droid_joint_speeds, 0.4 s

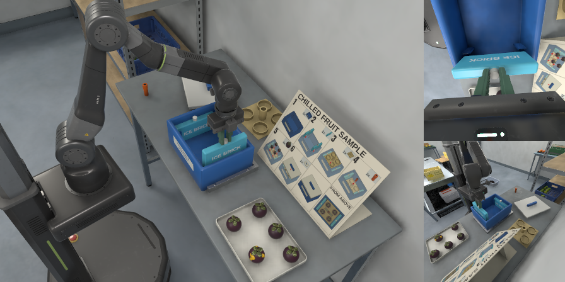R joints 23 31 86 -1 63 -105, 475 -247 194, 0 -2 -100, 99 -12 0, 17. Torso joints 450. Base. Camera -70 -905 1130, 40 54 -74, 80 -60 0

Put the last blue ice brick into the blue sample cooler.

[0.01, 0.16, 0.10, 0.00, -0.27, -0.01, 1.00, 0.000, 0.000, 0.000, 0.000]
